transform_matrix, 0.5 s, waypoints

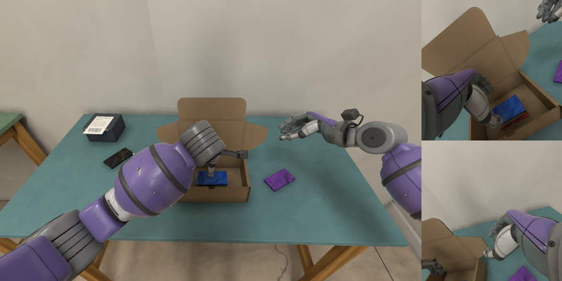R 544 -216 203, 19 79 -58, 97 -24 0, 26, tips 15 26 125, 21 68 125, 4 67 125, -13 68 122. L 492 -2 129, 7 -1 -100, -100 0 -7, 60, tips 15 -9 125, 21 -84 126, 4 -84 126, -12 -84 122. Base. Head 0 42. Camera 89 -1 580, 74 0 -67, 0 -100 0
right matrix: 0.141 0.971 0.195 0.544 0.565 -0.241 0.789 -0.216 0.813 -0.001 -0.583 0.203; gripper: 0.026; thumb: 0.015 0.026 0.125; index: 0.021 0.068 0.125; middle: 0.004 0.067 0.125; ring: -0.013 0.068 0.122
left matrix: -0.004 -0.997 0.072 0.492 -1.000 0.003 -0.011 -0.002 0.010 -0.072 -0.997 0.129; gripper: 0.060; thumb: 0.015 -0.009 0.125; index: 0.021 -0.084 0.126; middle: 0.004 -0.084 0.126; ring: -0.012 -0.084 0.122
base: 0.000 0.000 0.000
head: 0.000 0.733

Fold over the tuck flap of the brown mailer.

right matrix: 0.131 0.965 0.226 0.564 0.483 -0.261 0.836 -0.216 0.866 0.000 -0.501 0.206; thumb: 0.015 0.025 0.125
left matrix: -0.001 -0.933 0.360 0.445 -1.000 0.001 -0.001 0.007 0.000 -0.360 -0.933 0.219; gripper: 0.029; thumb: 0.015 -0.023 0.124; index: 0.021 -0.069 0.126; middle: 0.004 -0.069 0.125; ring: -0.012 -0.069 0.122
